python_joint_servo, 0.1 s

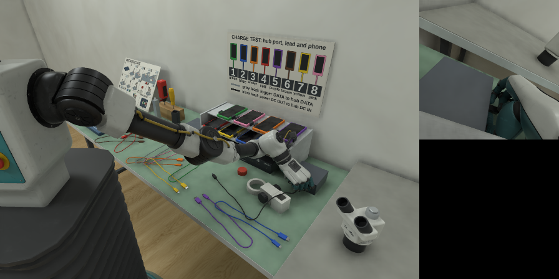R joints 27 43 28 -4 -69 118, 273 -767 764, 8 -19 -98, -74 -67 7, 8, tips 14 30 106, 18 62 109, 7 44 65, -10 42 57, -22 41 51. Torso joints 359. Base. Camera -463 -483 1442, 85 7 -52, 6 -100 -4
arm.servo_j([0.469, 0.755, 0.488, -0.063, -1.205, 2.057])
arm.gripper.move(0.008)
arm.move_thumb(0.014, 0.030, 0.106)
arm.move_index(0.018, 0.062, 0.109)
arm.move_middle(0.007, 0.044, 0.065)
arm.move_ring(-0.010, 0.042, 0.057)
arm.move_little(-0.022, 0.041, 0.051)
torso.move(0.359)
base.move(0.000, 0.000, 0.000)

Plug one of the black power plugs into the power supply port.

arm.servo_j([0.466, 0.756, 0.490, -0.062, -1.206, 2.058])
arm.gripper.move(0.006)
arm.move_thumb(0.017, 0.032, 0.106)
arm.move_index(0.018, 0.062, 0.108)
arm.move_middle(0.007, 0.044, 0.071)
arm.move_ring(-0.010, 0.040, 0.061)
arm.move_little(-0.021, 0.039, 0.056)
